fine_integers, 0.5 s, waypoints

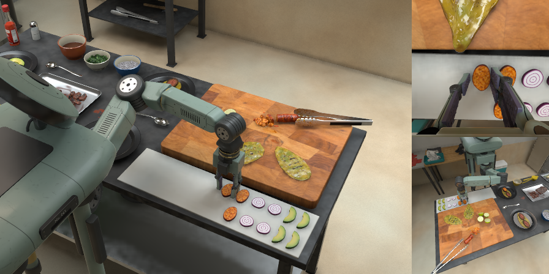R 527 -335 27, 0 0 -100, 1 -100 0, 42. Base. Camera -512 -810 1228, 67 36 -66, 48 -88 1
52660,-33536,2721,31409,204,26,4233,0,0,0

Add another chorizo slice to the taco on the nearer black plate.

52654,-33638,2427,31371,-20,-16,3233,39,-33,3
